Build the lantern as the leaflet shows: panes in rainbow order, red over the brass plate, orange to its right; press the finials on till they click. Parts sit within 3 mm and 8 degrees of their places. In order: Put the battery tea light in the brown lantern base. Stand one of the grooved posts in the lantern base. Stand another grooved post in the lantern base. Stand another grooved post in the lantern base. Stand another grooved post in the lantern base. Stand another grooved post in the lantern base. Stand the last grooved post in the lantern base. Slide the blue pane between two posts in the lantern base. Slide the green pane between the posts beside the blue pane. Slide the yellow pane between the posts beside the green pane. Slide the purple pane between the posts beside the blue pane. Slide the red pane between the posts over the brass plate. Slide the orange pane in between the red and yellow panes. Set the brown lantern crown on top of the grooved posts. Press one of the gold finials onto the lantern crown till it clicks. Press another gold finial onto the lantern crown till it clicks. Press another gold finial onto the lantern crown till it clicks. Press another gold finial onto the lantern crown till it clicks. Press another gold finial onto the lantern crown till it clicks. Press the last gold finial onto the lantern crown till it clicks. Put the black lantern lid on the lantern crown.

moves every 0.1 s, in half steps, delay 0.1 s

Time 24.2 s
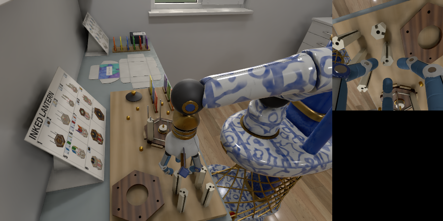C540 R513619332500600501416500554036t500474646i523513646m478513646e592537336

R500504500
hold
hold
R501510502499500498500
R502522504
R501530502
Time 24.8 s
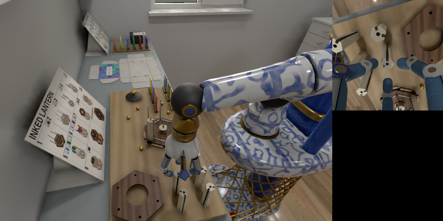C540 R513621332501600500416500555036t500474646i523513646m478513646e591538336

R501530502498500501500t500502500i498499500m502499500
R501526502t500507500i493496500m507496500
R499522503t500511500i490494500m510494500
R500514500t500503501i498499500m502499500
Rt500505498i492495496m508495496
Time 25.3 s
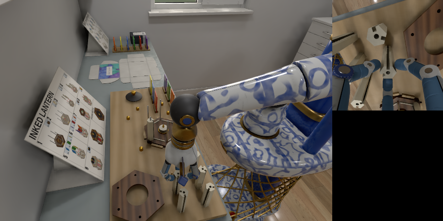C540 R513628333501600500416501555021t500482646i517509647m484510647e590539335

Rt500512494i483490490m517490490
Rt500520489i475486483m525486483
hold
Rm523487485
R500496500i476487485
R500478500e505498502
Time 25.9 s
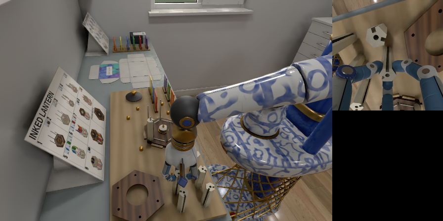C540 R513629333501600500416501555018t500483645i515508645m486508645e590539335

R498458501e508492507
R500436504e509482515
R498422510
R492418521500498500500
R485422538502496499500
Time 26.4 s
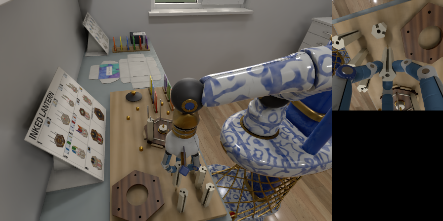C540 R513613334500600499416501554018t500483645i515508645m486508645e592534340

R475434565501494497500
R465446587499492498500e468478535
R458458603500490500500
R457470611502488499500
R456474613502488499500
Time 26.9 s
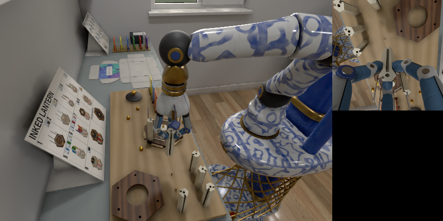C540 R505598355501600499412501548018t500483645i515508645m486508645e583528351

R456474613500490500500e445494539
R457476612500490500500e443500538
R457476611500488500500e441502543
R455474611500488500500e438506547
R458476605502490499500e438510547
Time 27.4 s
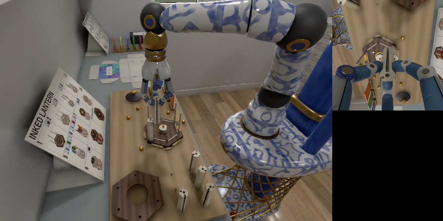C540 R493591386502600498407503538018t500483645i515508645m486508645e567527363

R465484591503492501500e447512542
R473494570501494502500e461512534
R483510543501496502500
R490524522
R497518508
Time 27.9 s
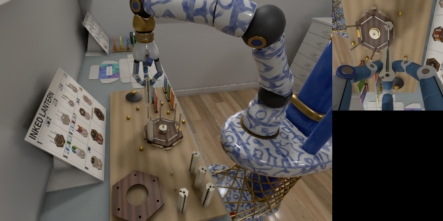C540 R485590405502600499405503532018t500483645i515508645m486508645e557530370

R501506502500500500500
hold
hold
R500500500
R500504500
R500508500
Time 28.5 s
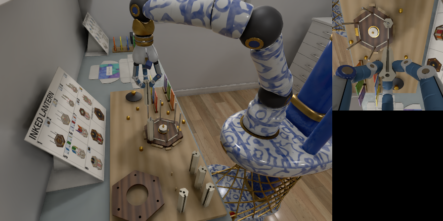C540 R485592405502600499405503532018t500483645i515508645m486508645e557530370

R499510498501498502500
R499512498
R502512499
R500510500
R500508500
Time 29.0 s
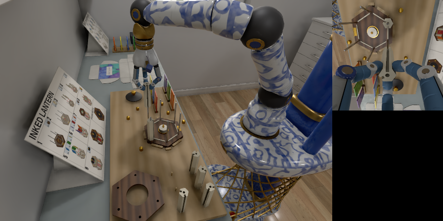C540 R485595405502600499405502531018t500483645i515508645m486508645e557531370

R500506500
hold
hold
R500502500
R500518500
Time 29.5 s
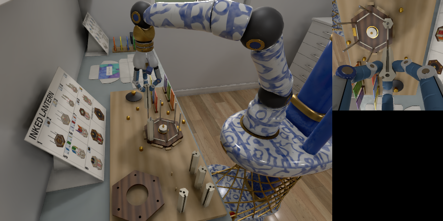C540 R485597405502600499405502531018t500483645i515508645m486508645e557531369

R500540500
R500562500
R500576500e483520483
R500582500e481524482
R500578500e482522489
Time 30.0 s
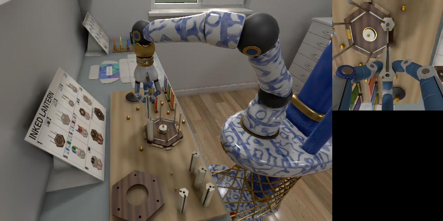C540 R485614405502600499405502531018t500483645i515508645m486508645e553535366

R500560500e486516493
R500540500e489512494
R500528500
R500520500
R502510499
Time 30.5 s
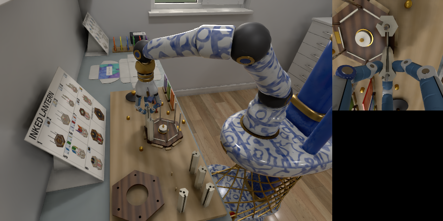C540 R485625405502600499405502531018t500483645i515508645m486508645e550538365

hold
R500500500
hold
Rt500514493i482489489m518489489
R500502500t500505498i494496497m506496497
R500504500t500499500i500501500m499500500
Rt500499500i501501500m499501500
Rt500498500i501501500m499501500
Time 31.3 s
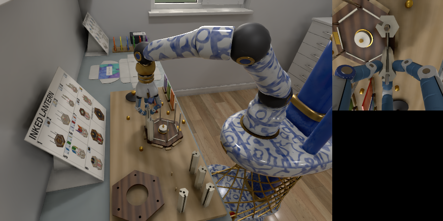C540 R485626405502600499405502531022t500481646i516509646m484509646e550538365

Rt500498500i502501500m499501500
R500500500t500495500i505503500m496503500
Rt500495500i505503500m495503500
Rt500496501i504502501m495503501
R500496500
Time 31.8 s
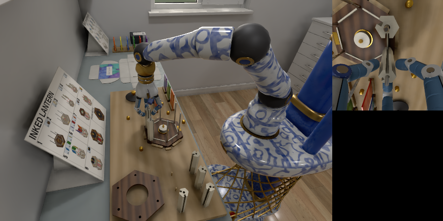C540 R485626405502600499405502531033t500475646i521512646m479512646e550539365

R500480500t500498501i502501501
R500460500t500499500
R505442496500502500500
R509438487499504498500
R522454466499512498500e534482482
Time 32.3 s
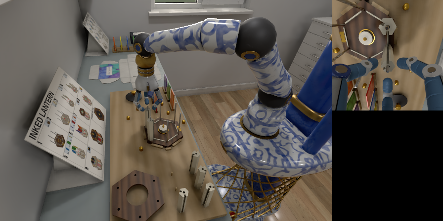C540 R486615404502600499405502533036t500474647i523513647m477513647e555534366

R535478442500520500500e548484465
R548492418500526500500e564484453
R559498404500530500500e575484448
R565500397500534500500e581488447
R567500396501534497500e581496451
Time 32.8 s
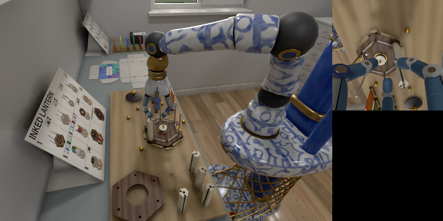C540 R499612382500600499417501555036t500474647i523513647m477513647e573530353

R566500395501534497500e582502453
R566500395499534498500e580508454
R566500395499536498500
R566500395499536498500
R566500395500534500500
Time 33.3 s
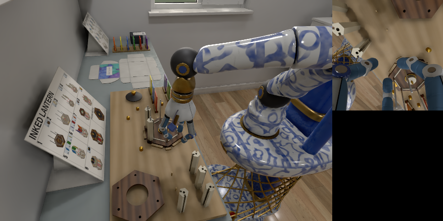C540 R517612353500600500439500580036t500474647i523513647m477513647e595532341

R566500395500534500500e575530463
R564500395499534498500e567536464
R560502402499532498500e560534472
R548512423499526498500e545530479
R537524441499518498500e531528481
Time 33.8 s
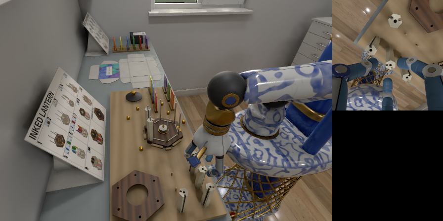C540 R533613327500600501466499594037t500474647i523513647m477513647e613541333

R519534465497510499500
R508536485497506499500
R503522497
R500506500500500500500
hold
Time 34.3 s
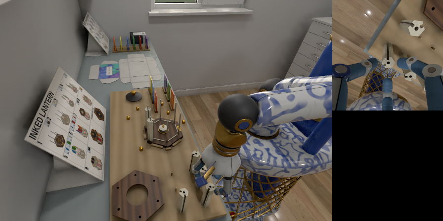C540 R536619322500600500471500596037t500474647i523513647m477513647e616544330

hold
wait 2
R498510501500494500500
R498522501500490500500
R500530500500490500500
R501532502500492500500t500503500i497498500m502499500
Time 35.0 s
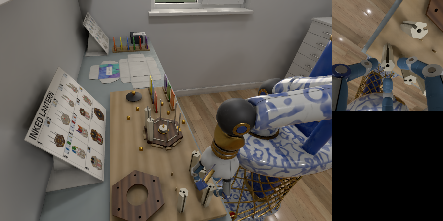C540 R536623322501600501465500594037t500474647i523513647m477513647e615545330

R500530500498494501500t500508500i492496500m507496500
R500524500i494497500m506497500
R501514502500500500500t500506498i492495497m508495497
Rt500502500i498499500m502499500
Rt500501500i498499500m501499500
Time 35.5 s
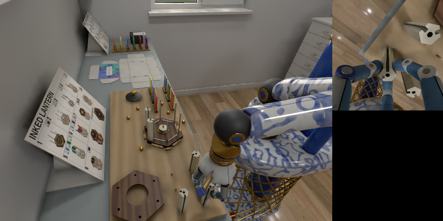C540 R536629323501600500463500593021t500481646i516509646m484509646e614546329

Rt500509497i488494495m511494495
Rt500517491i479488486m521488487
Rt500520489i475485482m525486483
R500496500
R500478500i476486484e505498502
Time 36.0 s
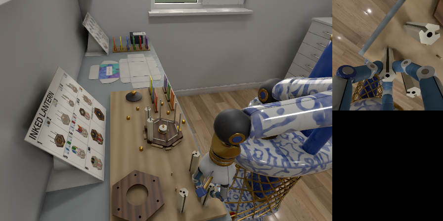C540 R536628323500600500463500593018t500483646i514509646m485509645e614546329

R500456500
R500434500
R499418503
R498410510e501472522
R493412519e497474521
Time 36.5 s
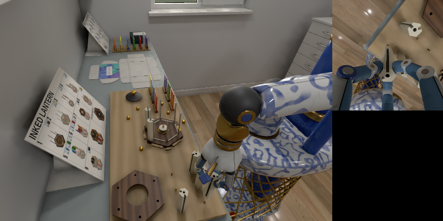C540 R535610323500600500463500593018t500483646i514509646m485509645e616540334

R486418535502502499500
R476430557502504499500
R466448584500504500500
R458466605500506500500
R453480617502506499500e452474525
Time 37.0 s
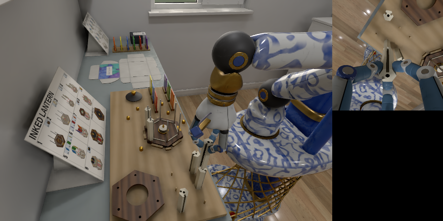C540 R528594341500600499466501594018t500483646i514509646m485509645e610531342

R451488618502506499500e445478523
R451490618502506499500e441478530
R452490619502506499500e436480534
R452490619501506502500e435482537
R452490619501506502500
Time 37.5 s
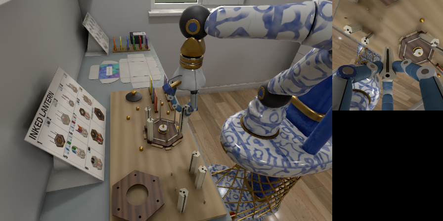C540 R516591373501600499471501596018t500483646i514509646m485509645e593525351

R452490619503506501500
R449490618503506501500
R451492618503506501500
R452492615501506502500e423508547
R459496601501504502500e430512539
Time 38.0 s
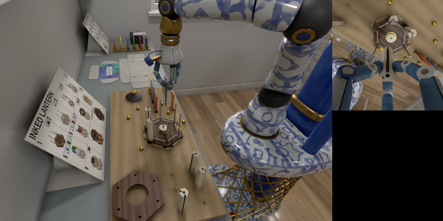C540 R503588405501600499477501597018t500483646i514509646m485509645e573524364

R467502581501504502500e443514533
R478516552e463512519
R489528525
R495520509
hold
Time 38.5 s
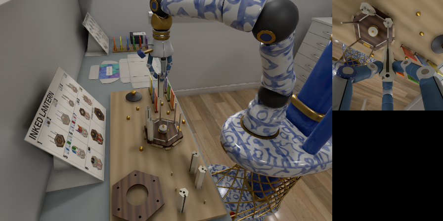C540 R498592417501600499479501598018t500483646i514509646m485509645e563527369

hold
hold
R499504498
R499508498
R499510498
R499510498
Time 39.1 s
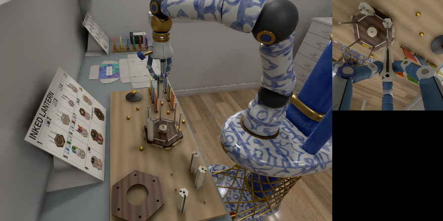C540 R498593417500600499479501598018t500483646i514509646m485509645e563527369

R500510500
R500510500
R500510500
R500510500
hold
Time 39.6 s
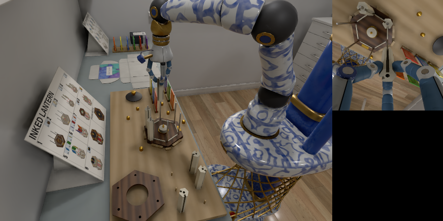C540 R498596417500600499479501598018t500483646i514509646m485509645e562527368

hold
hold
R500518500i477485484
R500542500
R500564500
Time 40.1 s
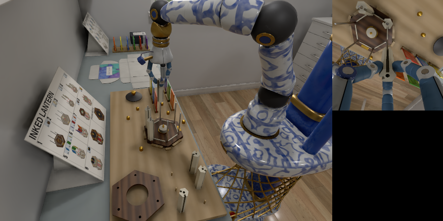C540 R498599417500600499479501598018t500483646i514508646m485509645e562528368

R500576500
R500580500e474524488
R500578500500500500500
R500560500
R500540500
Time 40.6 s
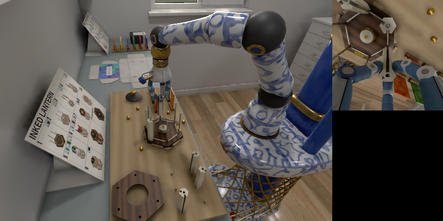C540 R498620417501600499479501598017t500483646i514508646m485509645e555534366

R499528498
R500522500
R500512500
hold
hold
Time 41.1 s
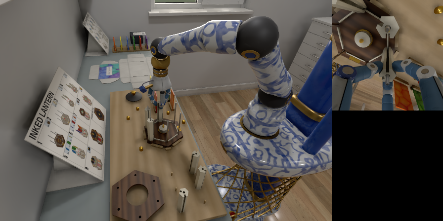C540 R498626417501600499479501598017t500483646i514508646m485509645e554535366

R500502500t500510495i487492493m513493493
R500504500t500500499i499500500m501500500
Rt500499500i501500500m499500500
Rt500499500i501501500m499501500
Rt500498500i501501499m499501499
Rt500497500i502501500m498501500
R500500500t500494500i506503500m494503500
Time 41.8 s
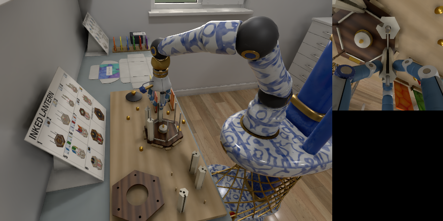C540 R498626417501600499479501598023t500480646i517510646m483510645e554535365

Rt500494501m495503501
R500500500
R500494500
R500476500
R502454499
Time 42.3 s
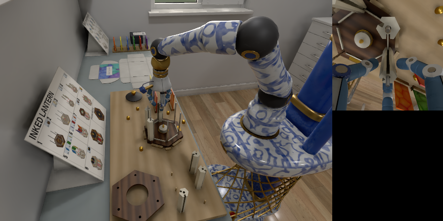C540 R498625417501600499479501598035t500474647i522513646m478513646e555534366

R505440491
R510440478500502500500e532482487
R520460453500506500500
R532482426501510497500
R542494405501512497500
